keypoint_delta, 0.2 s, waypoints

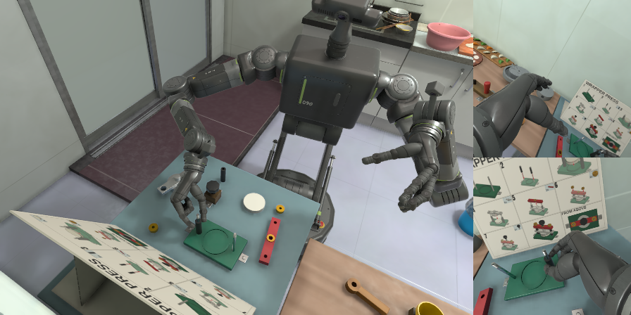R -70 672 420, 44 66 -61, -81 0 -58, 10, tips 15 29 124, 16 63 125, 7 45 65, -10 42 58, -21 41 53. L 329 420 376, -87 40 -27, -26 9 96, 96, tips 15 12 123, 21 -106 124, 4 -106 125, -13 -107 122, -28 -104 102. Camera 1515, 4 71 71, 100 -6 0

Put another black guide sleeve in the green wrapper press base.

R500500500509501506491501493t500493500i499508500m500499504r500497505l500500502 L500500500500500500500500500
